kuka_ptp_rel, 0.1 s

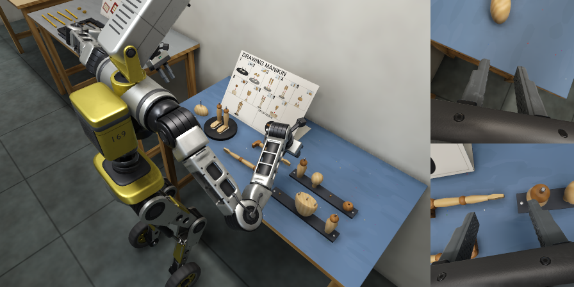R joints 2 52 -3 119 -134 76 17, 447 -337 148, 54 8 -84, 14 -99 0, 62. L joints 47 87 -65 101 -60 58 -76, 383 352 155, 16 -56 -82, -97 -26 -1, 31. Torso joints 417. Base. Camera -257 -738 979, 45 53 -72, 75 -66 -1

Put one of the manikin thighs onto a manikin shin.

R: PTP_REL {A1 -1.54, A2 0.15, A3 1.35, A4 -1.77, A5 -0.51, A6 -1.42, A7 0.16}
L: PTP_REL {A1 0.00, A2 0.03, A3 0.00, A4 0.05, A5 -0.01, A6 -0.02, A7 0.02}
